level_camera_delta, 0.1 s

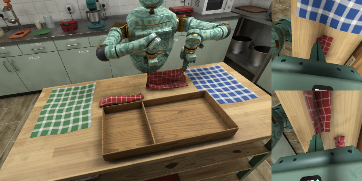R 65 486 774, -3 98 18, 18 18 -97, 2. L 290 492 819, -4 98 18, 17 18 -97, 2. Base. Camera 606, -4 63 77, 100 6 0

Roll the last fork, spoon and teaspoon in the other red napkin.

R503499479502500500498 L502500481502500501498 B500500500
